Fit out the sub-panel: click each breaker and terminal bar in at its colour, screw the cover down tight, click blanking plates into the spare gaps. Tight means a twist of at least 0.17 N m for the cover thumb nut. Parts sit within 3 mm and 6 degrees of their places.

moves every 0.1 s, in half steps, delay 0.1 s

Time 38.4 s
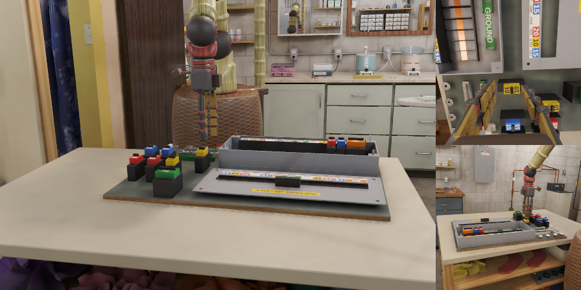C515 R484574567501600501473501404051e490433644

R490510501
hold
hold
hold
hold
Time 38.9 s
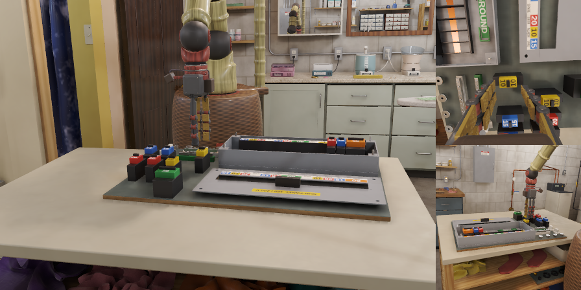C515 R482576567500600501473501404051e489434643

R501498502
R503498500
hold
hold
hold
R500506503
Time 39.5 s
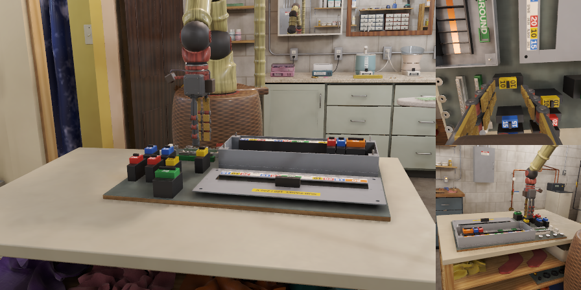C515 R482576566500600501473501404052e489434643

R500516503
R498530504499498498500
R500534503499498498483
R500530503
R500518503498500501478
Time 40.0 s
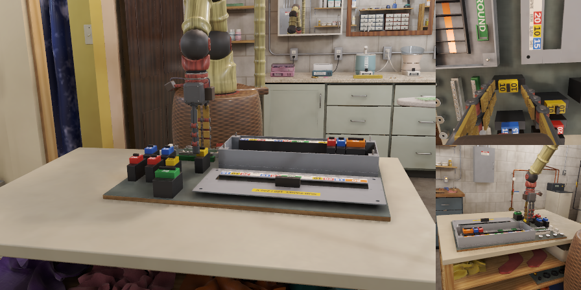C515 R482583567501600501473501404051e489438639

R500506503
R500500503
hold
hold
hold
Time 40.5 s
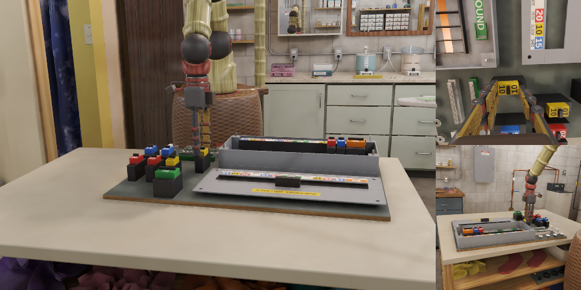C515 R482584567500600500473500404039e489438639

R500494503
R500482503
R501462502
R508430504
R522406505
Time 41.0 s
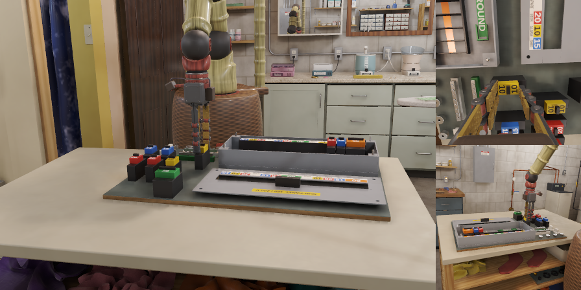C515 R483578567500600500473500404039e489435642

R552398509
R586406512
R612428513
R628448513502500499500
R635470515
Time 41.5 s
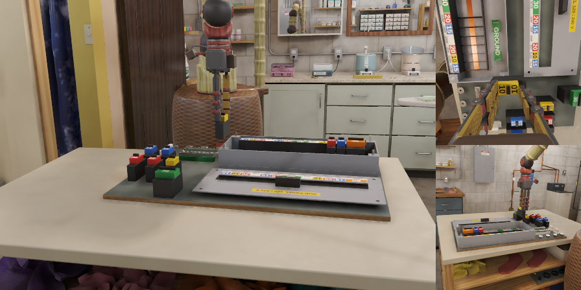C515 R500559569499600500473500404039e496426652

R636478517
R637488518
R637492518
R637498518
R636498517
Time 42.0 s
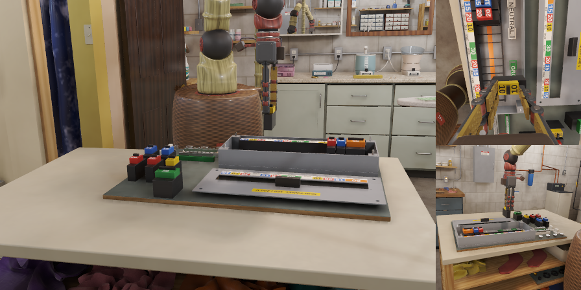C515 R538556572499600500473500404039e513426655

R632500515
R625504516
R605514514
R580524512
R548528507
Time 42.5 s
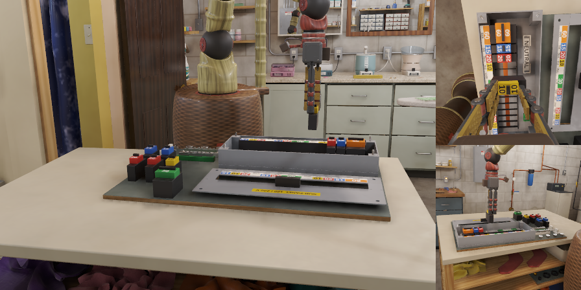C515 R567559575499600500473500404039e526430653

R522528505
R505516503
hold
hold
hold
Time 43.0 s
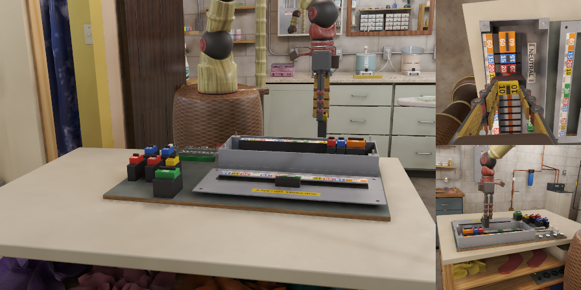C515 R570563576500600500473500404039e528432652

hold
hold
R497496500
R496496501
hold
hold
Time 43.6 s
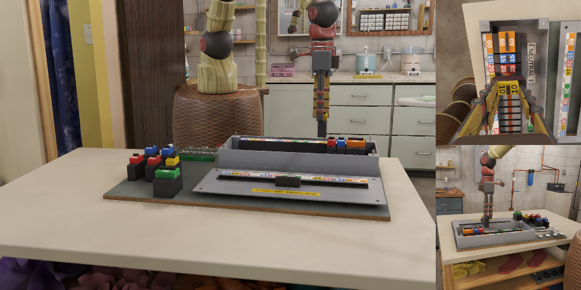C515 R570563576500600500473500404039e528432651

hold
R497508500497500500500
R497522500
R497538503496500501500
R500544503494500502500
R499546506
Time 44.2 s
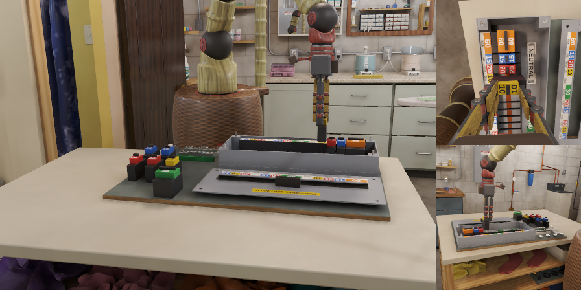C515 R570568575499600498473498404039e530435650

R498542507
R497536505
R497528503
R497520500502500499500
R496516498504500499509
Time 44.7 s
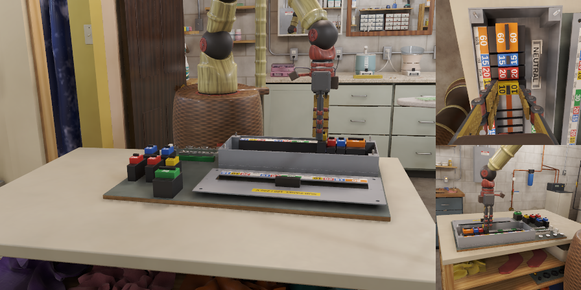C515 R570579576499600497473497404039e532439646

R496516498506500498500
R496516498
R496522501
R497530503
R497532503
